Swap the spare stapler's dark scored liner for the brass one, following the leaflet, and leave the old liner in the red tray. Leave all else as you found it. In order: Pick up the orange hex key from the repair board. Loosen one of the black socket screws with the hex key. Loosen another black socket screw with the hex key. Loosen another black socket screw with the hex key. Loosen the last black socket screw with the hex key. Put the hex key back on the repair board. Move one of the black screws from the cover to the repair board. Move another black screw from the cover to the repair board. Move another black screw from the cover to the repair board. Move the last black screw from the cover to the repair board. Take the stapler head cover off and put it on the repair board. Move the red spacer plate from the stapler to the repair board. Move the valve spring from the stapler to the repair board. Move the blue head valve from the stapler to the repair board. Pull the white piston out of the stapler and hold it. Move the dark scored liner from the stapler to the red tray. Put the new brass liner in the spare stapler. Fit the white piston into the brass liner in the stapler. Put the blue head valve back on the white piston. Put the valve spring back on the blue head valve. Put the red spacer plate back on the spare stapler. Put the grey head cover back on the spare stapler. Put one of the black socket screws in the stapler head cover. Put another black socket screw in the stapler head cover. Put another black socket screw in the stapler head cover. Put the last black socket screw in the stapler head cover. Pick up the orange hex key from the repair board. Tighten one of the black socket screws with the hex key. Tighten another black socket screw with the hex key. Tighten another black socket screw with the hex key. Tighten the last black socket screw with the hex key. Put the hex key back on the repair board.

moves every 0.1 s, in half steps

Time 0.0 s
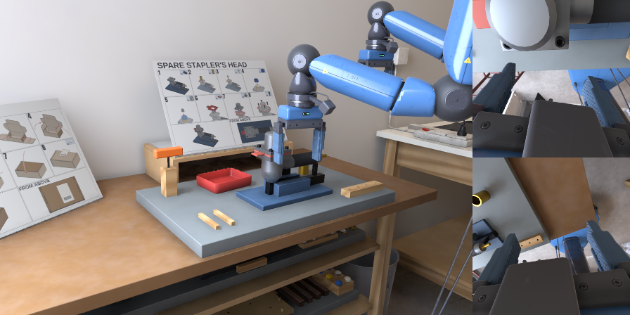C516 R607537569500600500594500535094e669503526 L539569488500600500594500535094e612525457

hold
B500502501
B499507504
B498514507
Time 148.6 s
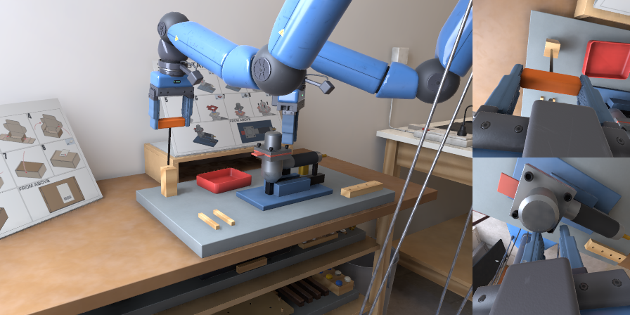C516 R536560501500600500534500594024e610519477 L461552503491599513584500555075e521512439

R500498498
hold
hold
R500498498
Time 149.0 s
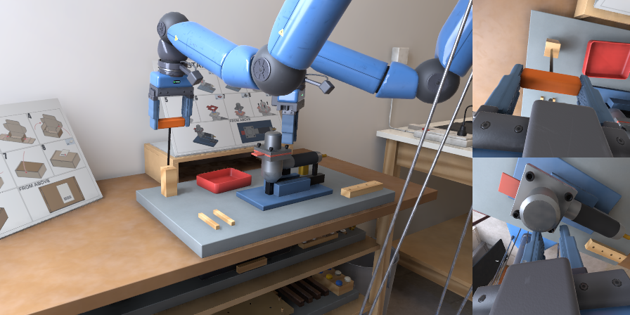C516 R535560500500600500534500594024e610519477 L461552503492599513584500555075e521512439

hold
hold
hold
R502512500 L500504502
R502522500500500500476 L500510502
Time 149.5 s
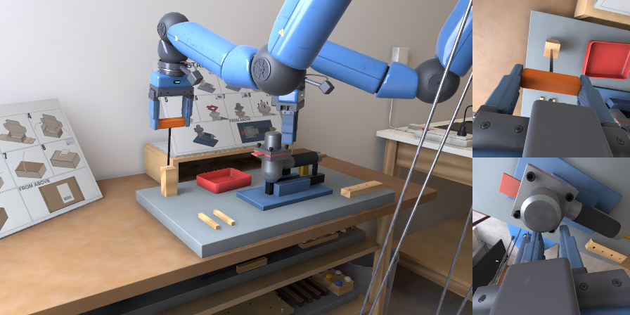C516 R535561500500600500534500594024e610519477 L461552503492599513584500555075e521512439

R500516500 L500508502
hold
L502500498
L504500496
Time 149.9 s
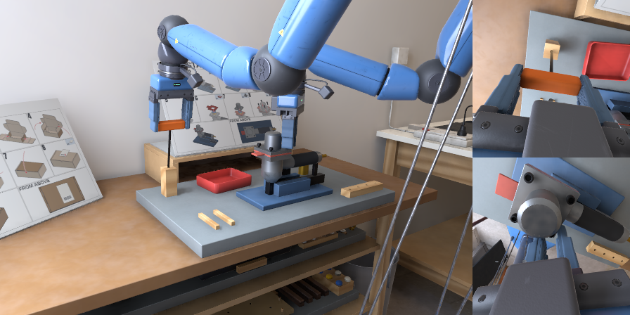C516 R535563500500600500534500594010e611519477 L461554503492599513584500555075e521512439

L502502498
L500502502498500498500
L495502509491500493500
L491502513485500490500
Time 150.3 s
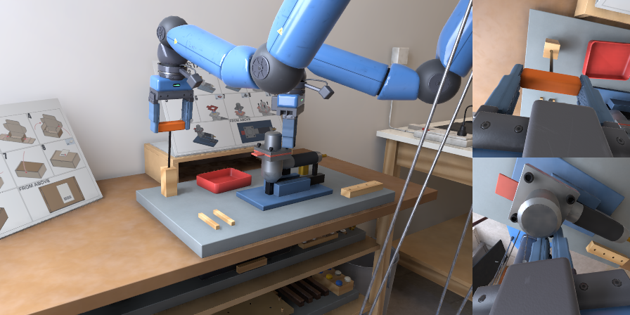C516 R535563500500600500534500594008e611519477 L461554504494599510584500555075e519510441

L490502515483500490500
L491504513485500492500
L495500507491500495500
hold
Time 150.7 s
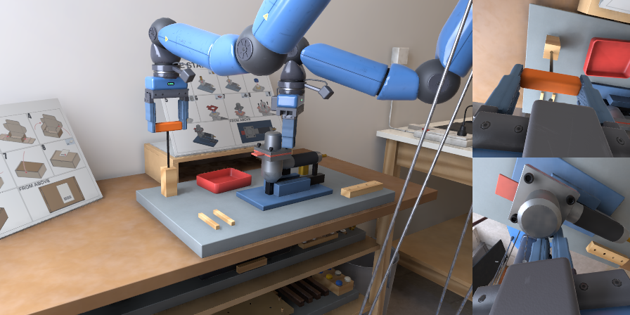C516 R535563500500600500534500594008e611519477 L459555507501600499584500555075e513503449

hold
hold
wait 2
R502500500
hold
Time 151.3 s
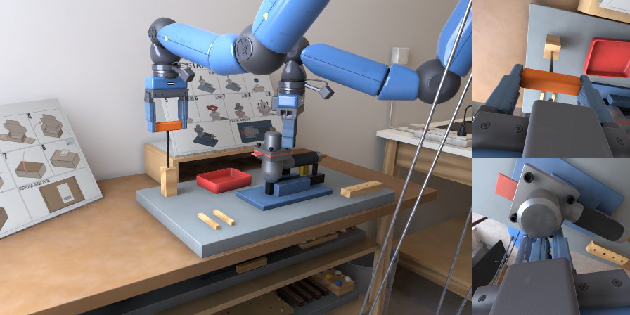C516 R535563500500600500534500594008e611519477 L459555506500600499584500555075e513503449

hold
R502500500500484500500 L502524500
R502498502500468500500 L502548500
R502498502500464500500 L500558500
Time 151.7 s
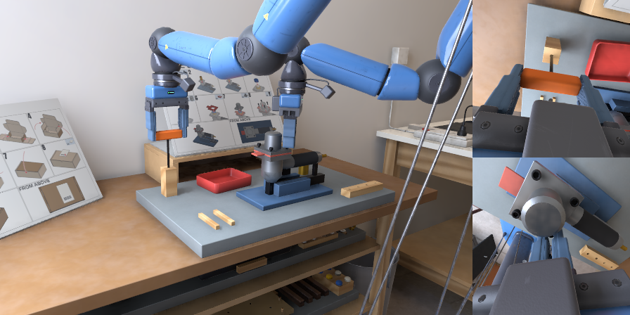C516 R535563501500600500518500598008e611519477 L459562506500600499584500555075e513503448

R500498502500466500500 L500558500
R500494500500480500500 L502548500
R502490500 L502532500500500500519
R502484500500506500500 L500516500
